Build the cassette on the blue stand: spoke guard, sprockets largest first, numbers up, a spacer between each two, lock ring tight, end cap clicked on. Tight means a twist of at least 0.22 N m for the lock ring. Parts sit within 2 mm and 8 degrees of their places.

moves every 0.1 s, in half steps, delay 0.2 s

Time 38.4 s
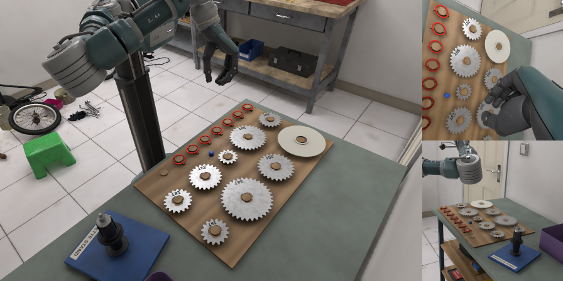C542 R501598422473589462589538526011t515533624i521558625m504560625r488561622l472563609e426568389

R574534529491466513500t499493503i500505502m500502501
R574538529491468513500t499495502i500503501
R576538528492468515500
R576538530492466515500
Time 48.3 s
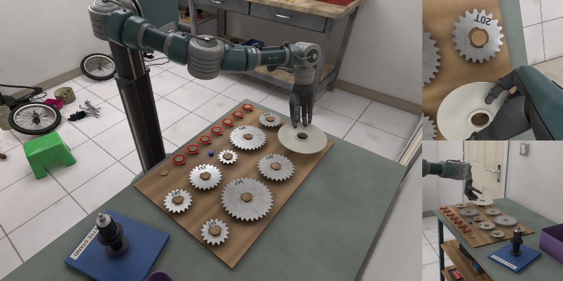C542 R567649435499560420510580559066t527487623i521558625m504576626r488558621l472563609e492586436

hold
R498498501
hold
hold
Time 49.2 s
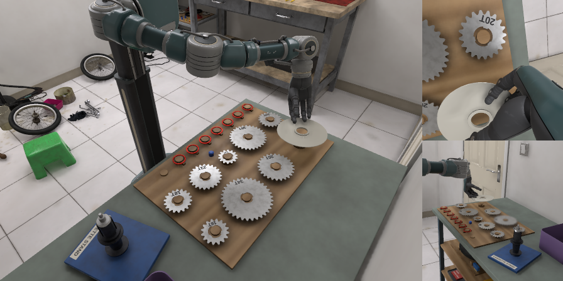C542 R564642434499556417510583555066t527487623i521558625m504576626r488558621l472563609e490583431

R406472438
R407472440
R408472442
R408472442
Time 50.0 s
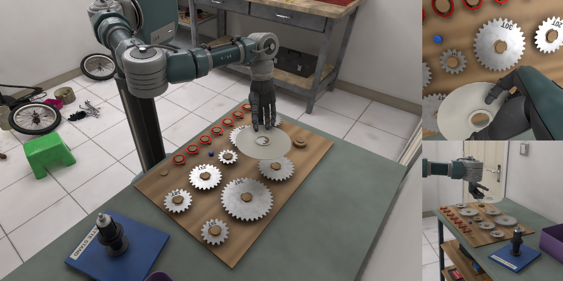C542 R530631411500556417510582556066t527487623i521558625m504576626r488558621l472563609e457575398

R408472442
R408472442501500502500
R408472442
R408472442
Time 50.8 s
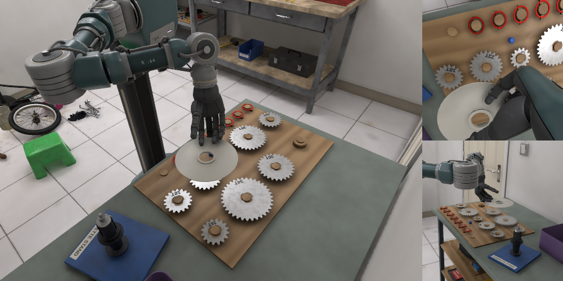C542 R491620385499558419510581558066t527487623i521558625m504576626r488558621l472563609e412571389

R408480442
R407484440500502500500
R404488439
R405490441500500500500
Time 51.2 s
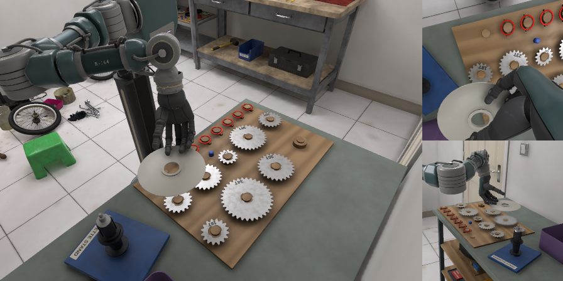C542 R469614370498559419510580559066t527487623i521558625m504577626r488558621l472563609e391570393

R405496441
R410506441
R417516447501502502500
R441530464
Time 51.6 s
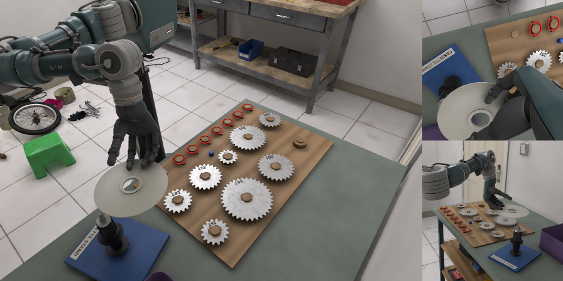C542 R449612357498560420510580559066t527487623i521558625m504577626r488558621l472563609e374571400

R467536482500500500500
R488526494m500492498
hold
hold
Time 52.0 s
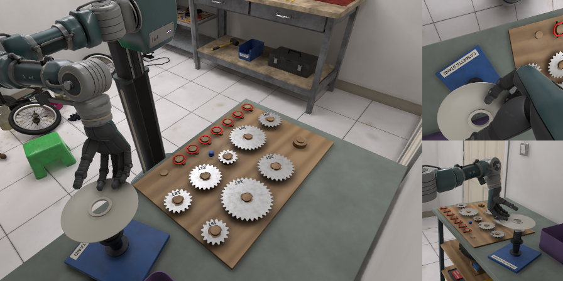C542 R436617348497560420510580560066t527487623i521558625m504577626r488558621l472563609e366571406

hold
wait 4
Ri500502500
Rm500493497
R500498504m500493498
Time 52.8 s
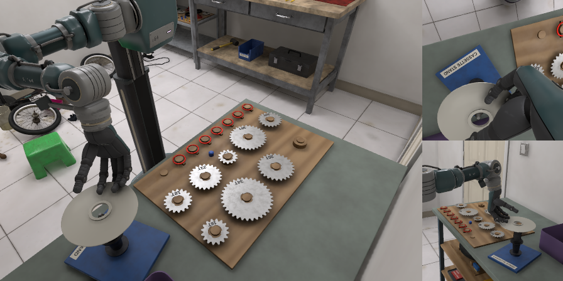C542 R436619348498560420510580560066t527487623i521558625m504577626r488558621l472563609e366571406

Ri500503501
hold
hold
hold
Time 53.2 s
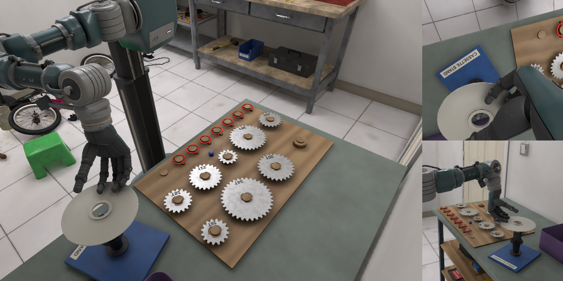C542 R436619348498560420510580560066t527487623i521558625m504577626r488559621l472563609e366571406

R498498501
R499500498
R498502496
R496502497
R497504499
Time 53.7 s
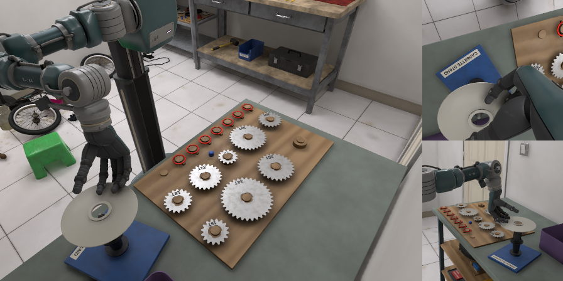C542 R435620347498560420510580560066t527487623i521558625m504577626r488559621l472563609e366571406

R499506503
R499508503
R499508503
R499508503
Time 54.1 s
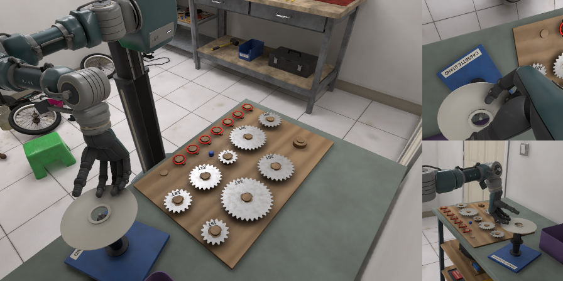C542 R435621346498560420510580560066t527487623i521558625m504577626r488559621l472563609e366571406

R500506504
R500504504r499503501
hold
hold
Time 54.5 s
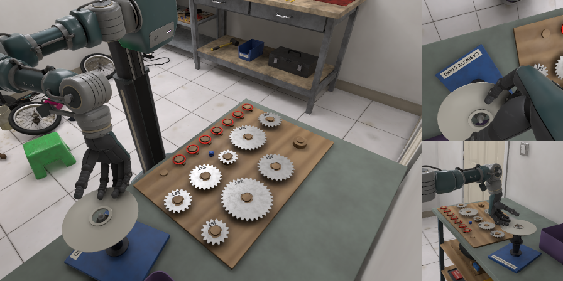C542 R435623346498560420510580560066t527487623i521558625m504577626r488559621l472563609e366571406

Rm500493498
hold
R501500502
R501504502
R499506503
R499506503
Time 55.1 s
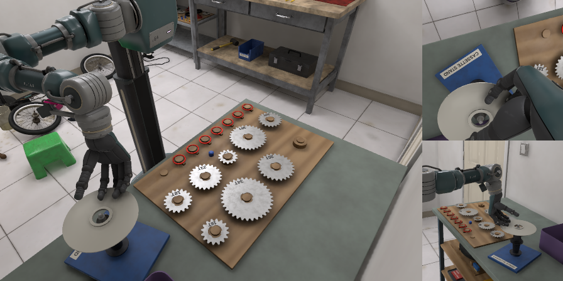C542 R435623346498560420510580560066t527487623i521558625m503577626r487559621l472563609e366571406

R500506504
R500508504
R500510504
R499510503
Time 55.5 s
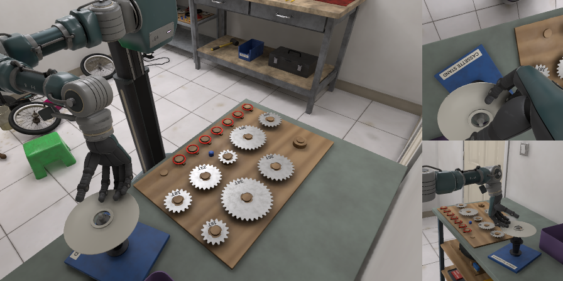C542 R435625346498560420510580560066t527487623i521558625m503577626r487559621l472563609e366571406

R501508502
R501508502i500502501
R499510503
R499510503
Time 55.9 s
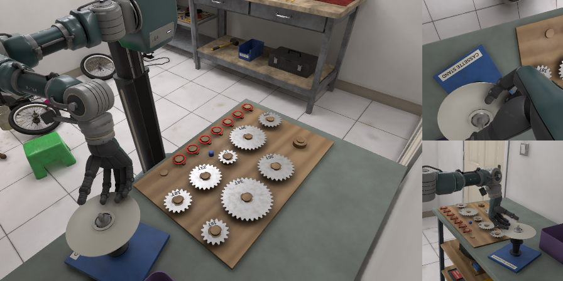C542 R435627346498560420510580560066t527487623i521558625m503577626r487559621l472563609e366571406

R499510503m500494498
R501510502
R499510503r500503500
R499510503
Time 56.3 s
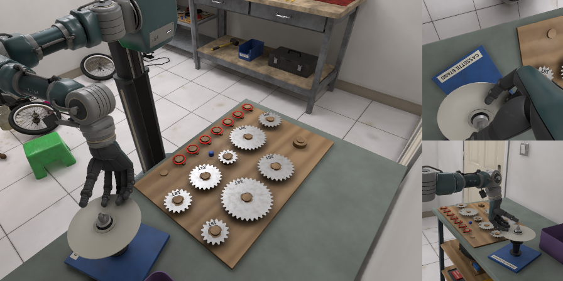C542 R435630346498560420510580560066t527487623i521558625m503577626r487559622l472563609e366571406

R499510503
R501508502
R501508502
R499510503
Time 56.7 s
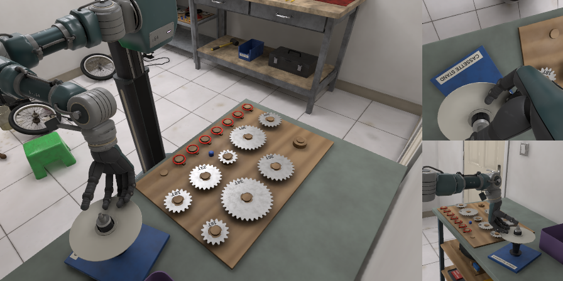C542 R435632346498560420510580560066t527487623i521558625m503577626r487559621l472563609e366571406

R499512503
R499510503r500502501
R502510504
R501510502
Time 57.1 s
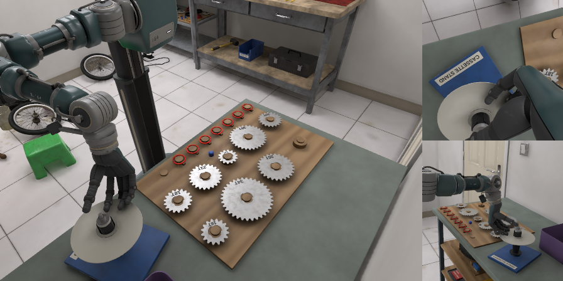C542 R435635346498560420510580560066t527487623i521558625m503577625r487559621l472563609e367571405

R501510502
R499508503
hold
hold
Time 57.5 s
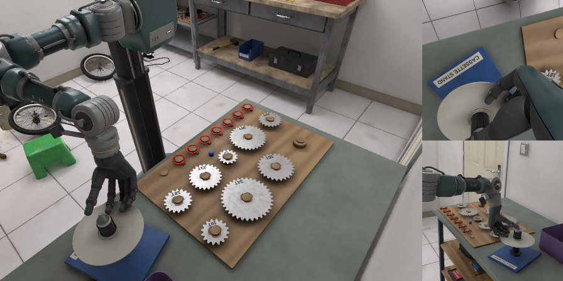C542 R435637346498560420510580560066t527487623i521558625m503577625r487559621l472563609e367571405

hold
Ri500501500m500512500r500501500
hold
Ri500502500m500513500r500502500
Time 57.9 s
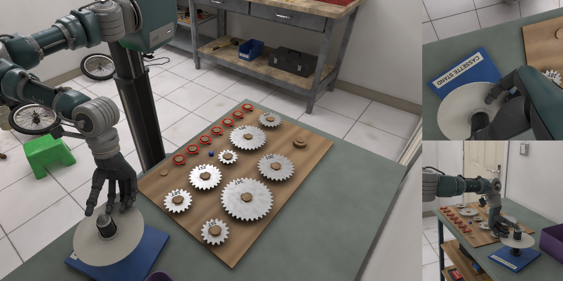C542 R435638346498560420510580560066t527487623i521558625m503578625r487559621l472563609e367571405

Rm500505500
Rm500499500
Rm501497500
Rm501497500
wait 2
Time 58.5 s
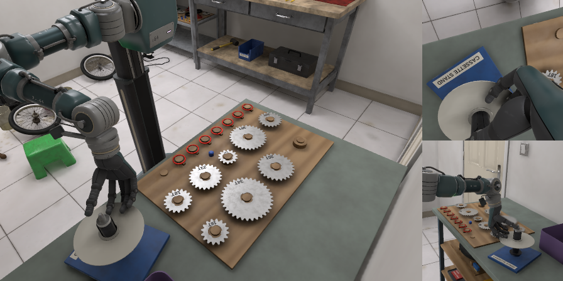C542 R435638346498560420510580560073t527487623i521560625m504588626r487561621l472563609e367571405

R501500515
R501500526
R501498539
R502496546
R502482541
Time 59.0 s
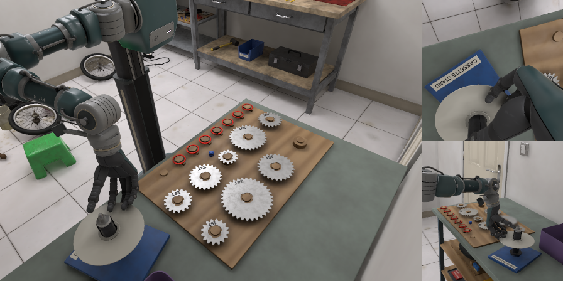C542 R435638349498560420510580560073t527487623i521560625m504587626r487561621l472563609e366571406

R500466529
R501454517
R500448509
R500446504
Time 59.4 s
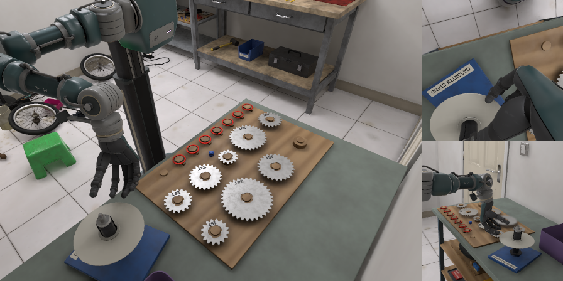C542 R436633356498560420510580560073t527487623i521560625m504587626r487561621l472563609e364571407

R500450504
R500468504
hold
hold
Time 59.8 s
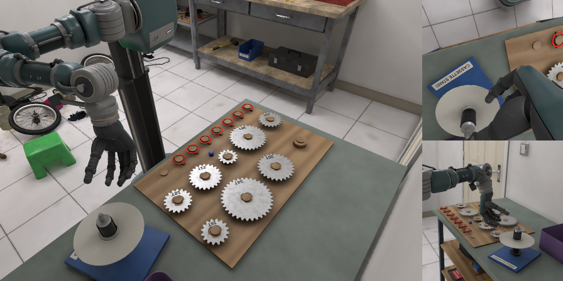C542 R436623357498560420510580560073t527487623i521560625m504587626r487561621l472563609e363570408

hold
hold
R528498513
R558498523
R586500532500498500500
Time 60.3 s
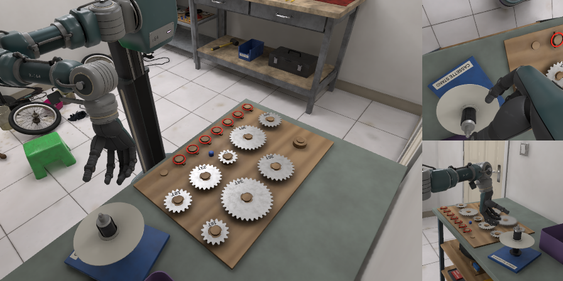C542 R436622357498560420510580560073t527487623i521560625m504587626r487561621l472563609e363570408

R600502537501496502500
R606506540503494501500
R606514540503494501500
R604524541503492501500
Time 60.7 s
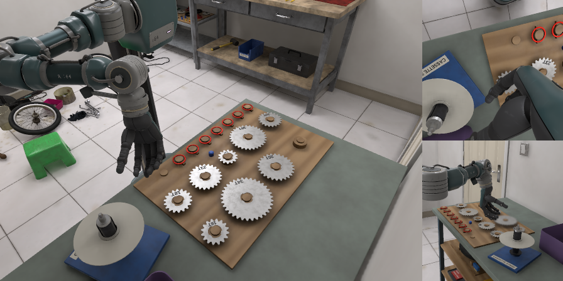C542 R455623364499561420508579560073t527487623i521560625m504587626r487561621l472563609e375572400

R601530540503490501500
R599536539502490499500e595512477
R599538539502490499500
R600538538502492499500
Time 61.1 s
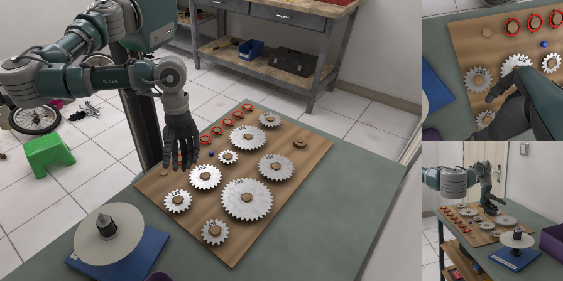C542 R474628371502562422505578562073t527487623i521560625m504587626r487561621l472563609e395575392

R600540538503492501500
R599540539503490501500
R593538537502492499500
R580530533500494500500
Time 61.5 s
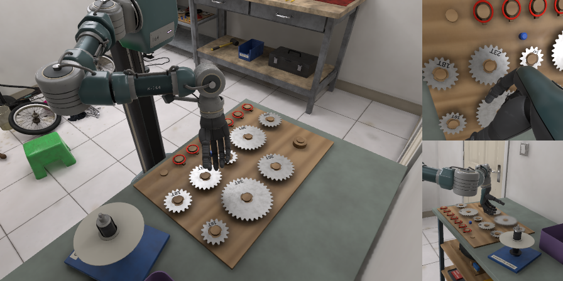C542 R498637379507564423500577564073t527487623i521560625m504587626r487561621l472563609e416579389

R560524524500496500500
R534512515
hold
hold
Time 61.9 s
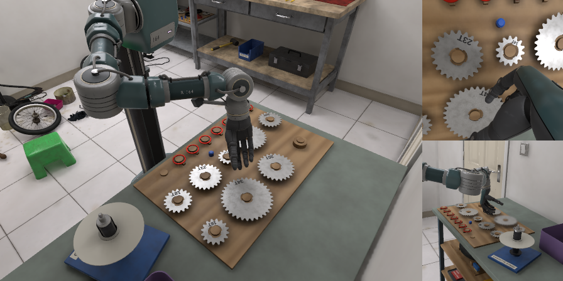C542 R514644385510564424497577564073t527487623i521560625m504587626r487561621l472563609e434583391

hold
R498520501500498500500
R497542499
R496548500500498500500
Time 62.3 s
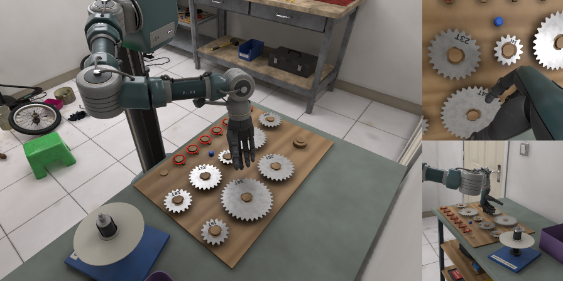C542 R514644385510564424497576564073t527487623i521560625m504587626r487561621l472563609e435584391

R498536501
R499518503
R500506504
hold
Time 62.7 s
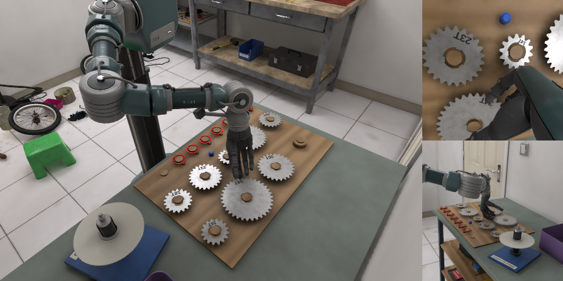C542 R513653385511564424496576565073t527487623i521560625m504587626r487561621l472563609e435587392

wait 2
R499498498
R501498493
R500498491
R500498491
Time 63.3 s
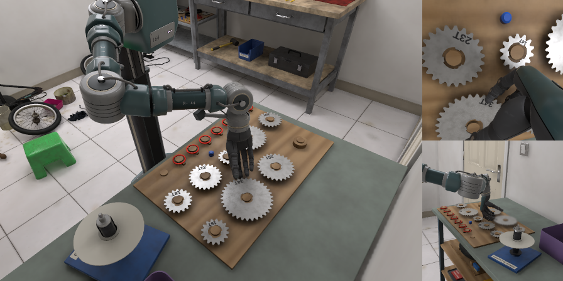C542 R513654384511564424496576564073t527487623i521560625m504587626r487561621l472563609e435588392

R500498491
R500498491
R501498493
R501498493e502492499
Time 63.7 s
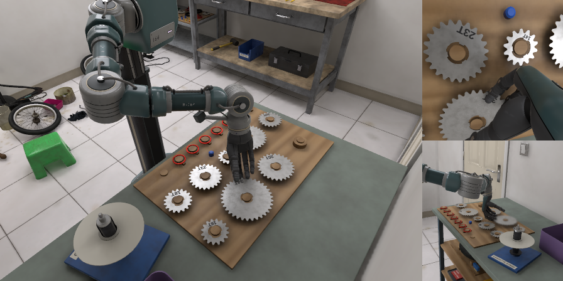C542 R514654382511564424496576564073t527487623i521560625m504587626r487561621l472563609e435588392

R501498493
R500498491
R498500492m500499499
R498498492m500498499
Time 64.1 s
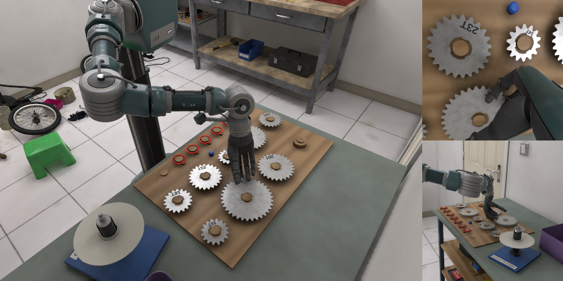C542 R514653380511564424496576564073t527487623i521560625m504588626r487561621l472563609e435586392

R501498493m499497499
R501498493
R501498493m499498500
R500498491m500499501
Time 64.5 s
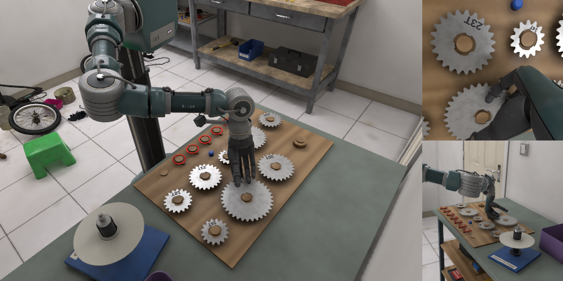C542 R514653377511564424496576564072t527487623i521560625m504586625r487561621l472563609e435586392

Rm501500502
Rm502501502
Rm503502501
Rm502501500
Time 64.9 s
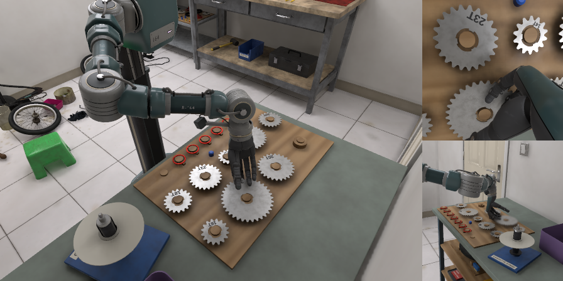C542 R514653376511564424496576564072t527487623i521560625m504587626r487561621l472563609e435586392

Rm500500498
Rm498499497
Rm498486499
Rm498493503
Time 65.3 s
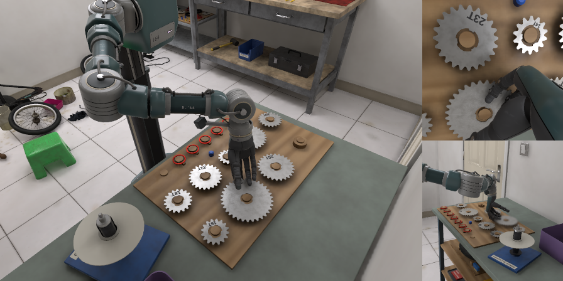C542 R514653376511564424496576564073t527487623i521560625m506588625r487561621l472563609e435586392

Rm499485497
Rm500485496
Rm501486497r500501501
Ri500502501m501489498r500503502
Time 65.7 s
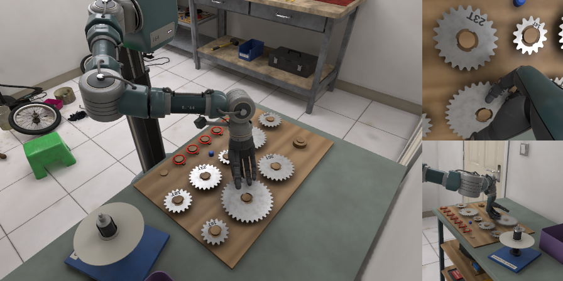C542 R514653376511564424496576564068t527487623i521560625m503579625r488560621l472563609e435586392

Rr500504502
hold
hold
R499490503496500497500
R497480504492500497500
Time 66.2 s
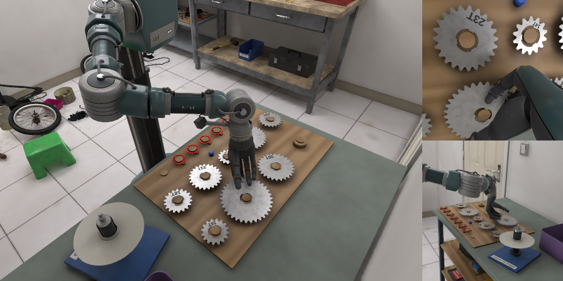C542 R514654376511565424496576565067t527487623i521559625m504577626r488559621l472563609e435586392

R498478505488500497500
R498482510485500496500
R500484509484500494500
R499484507484500494500
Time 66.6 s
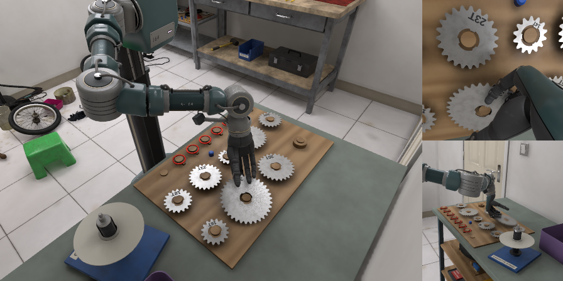C542 R514651376512561421497579561067t527487623i521558625m504578626r488559621l472563609e434586391

R499484507485500496500
R499484507487500495500
hold
hold
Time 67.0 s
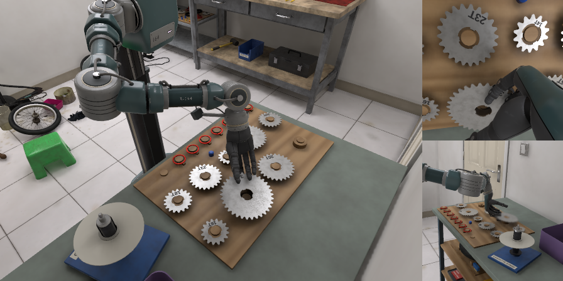C542 R514648376514551415500585552067t527487623i521558625m504579626r488559622l472563609e433585391

hold
hold
hold
R487478500498500501500
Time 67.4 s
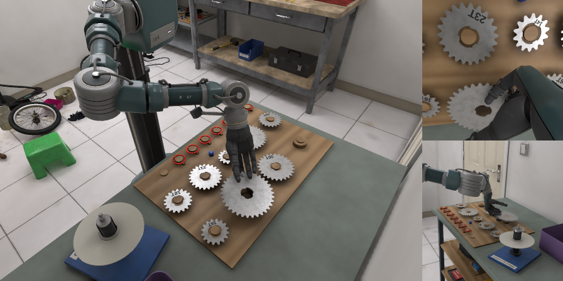C542 R514646377515549414501587549067t527487623i521558625m504579626r488559622l472563609e433585391

R471458494
R445444482497496499500
R425440474496492497500
R412440469496492497500r500503500
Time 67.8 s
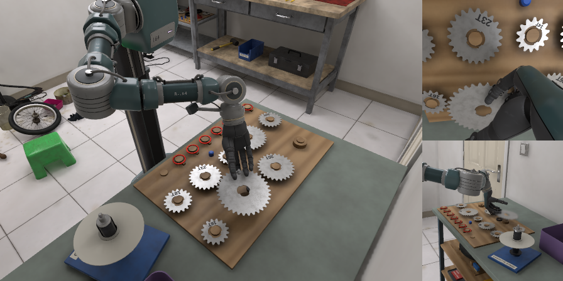C542 R510641375515548414501587549067t527487623i521558625m504579626r488559622l472563609e430583390

R409442468496490497500m500488497
R409442468495490498500
R409442468496490500500
R407442469497490499500
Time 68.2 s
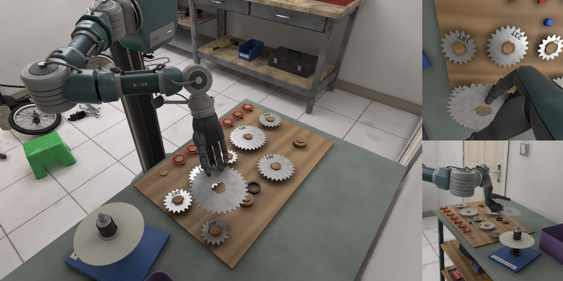C542 R492629368522546414499588547067t527487623i521558625m504579626r488559621l472563609e409577389

R407446467496490497500
R404452466496488497500
R403458464495488498500
R400466462495490498500
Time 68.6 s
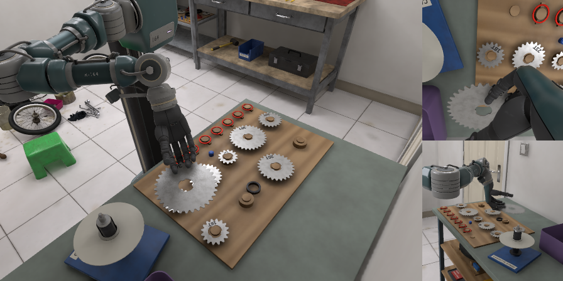C542 R473618361529544415497589545067t527487623i521558625m504579626r488559621l472563609e386573394

R398476462496490497500e406494563
R395486462496490497500e412500566
R395494462496490497500e423500570
R400506463495490498500e434502565
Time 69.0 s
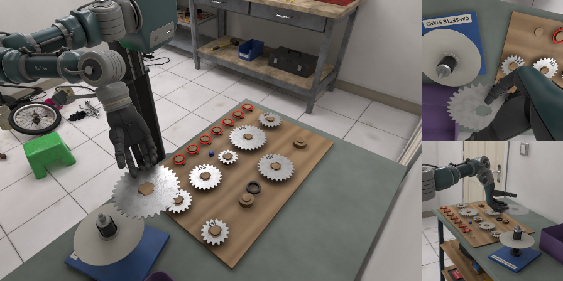C542 R452611352537542417494590543067t527487623i521558625m504579626r488559621l472563609e365571406

R408518466496492500500r499503501
R436530477497494499500
R465538488
R488526497i501503500r500503501
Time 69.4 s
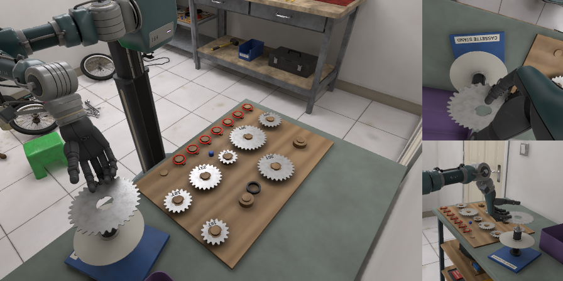C542 R432614344543539419493591540067t527487623i521558625m504579626r488559621l472563609e352571420

hold
R502498504
hold
hold
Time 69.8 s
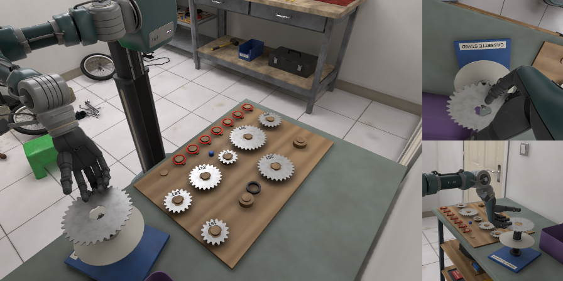C542 R429618343543539419492591540067t527487623i521558625m504579626r488559621l472563609e349571422

hold
R503500501499498498500
R503504501
R504506503500498500500
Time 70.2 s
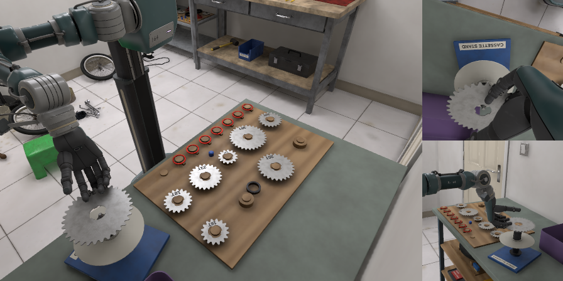C542 R430618343543540419492591540067t527487623i521558625m504579626r488559621l472563609e350571422

R502506504
R501506502
R499506503
R499506503
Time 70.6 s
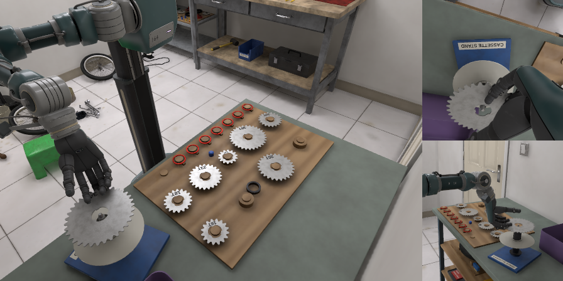C542 R430620343545540420492591541067t527487623i521558625m504579626r488559621l472563609e350571422

R500506504
hold
hold
R501498502
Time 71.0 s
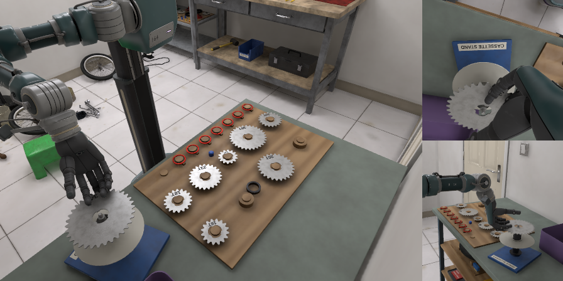C542 R430622343545540420492591541067t527487623i521558625m504579626r488559621l472563609e350570422

hold
hold
R501500502
R502502504
